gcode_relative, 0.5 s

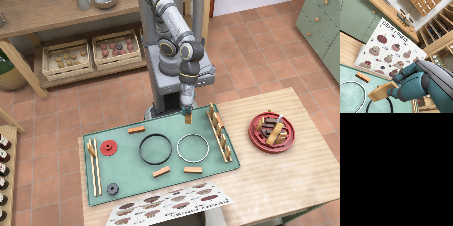R 447 -30 297, 1 -1 -100, 88 -47 1, 4, tips 13 33 105, 19 49 106, 3 49 105. Base. Camera 943 -174 1128, -51 8 -85, 23 97 -5

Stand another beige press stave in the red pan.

G91 G1 X28.0 Y112.6 Z28.2 A0.0 B0.1 C16.7 S0.0
